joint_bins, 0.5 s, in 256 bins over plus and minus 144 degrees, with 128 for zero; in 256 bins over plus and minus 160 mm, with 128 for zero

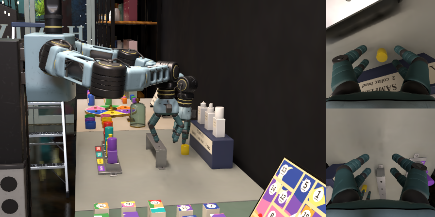R joints 74 63 -79 117 -98 90 57, 423 -240 149, 0 1 -100, -100 7 0, 48, tips 18 -32 131, 19 32 131, -19 31 131, -19 -31 131. L joints 82 6 -100 54 -88 80 117, 542 37 68, -8 3 -100, 37 93 0, 58, tips 19 37 130, 19 -37 131, -19 -37 131, -19 37 131. Torso joints 800. Base. Camera 141 -1652 523, 19 96 -19, 98 -19 2

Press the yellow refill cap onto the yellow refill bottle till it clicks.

128 128 128 128 128 128 128 108 128 128 128 128 128 128 128 128 128 128 128 128 128 128 128 128 128 128 128 132 128 128 128 128 128 128 128 128 128 128 128 128 128 128 128 128
